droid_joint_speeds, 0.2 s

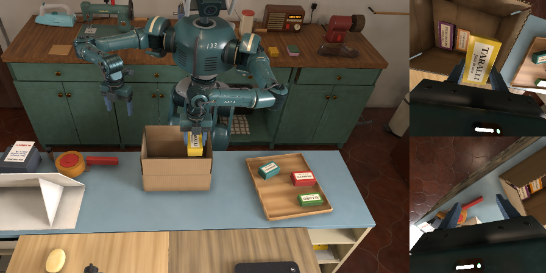R joints 91 48 -76 104 94 -104 56, 450 -216 240, 0 0 -100, 1 100 0, 80. L joints 92 28 -81 87 91 -100 80, 504 114 223, 1 0 -100, -35 94 0, 53. Torso joints 450. Base. Camera 1307 334 1056, -70 -16 -69, -28 96 6

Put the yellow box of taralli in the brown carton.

[0.00, 0.00, 0.00, 0.00, 0.00, 0.00, 0.00, 0.27, -0.36, 0.05, -0.14, 0.10, -0.29, 0.32, 0.01, 0.63, 0.001, 0.000, 0.000, 0.00]
